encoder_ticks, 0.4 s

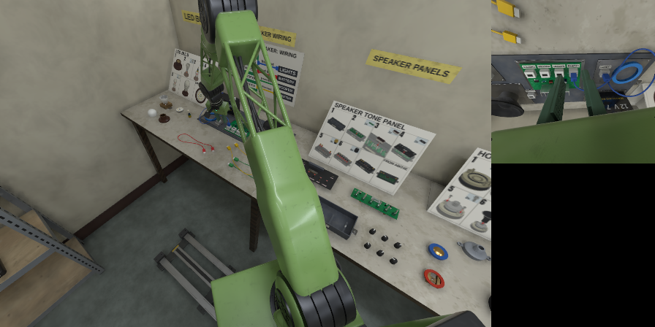R joints -4 48 94 -23 28 63, 967 16 99, 20 -17 -97, 63 77 -1, 29. Torso joints 665. Base. Camera 16 171 785, 65 -20 -74, -29 -96 0
2004,2597,3122,1786,2372,2761,29,665,0,0,2048

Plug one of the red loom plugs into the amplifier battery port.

2017,2598,3074,2027,2511,2438,29,665,0,0,2048
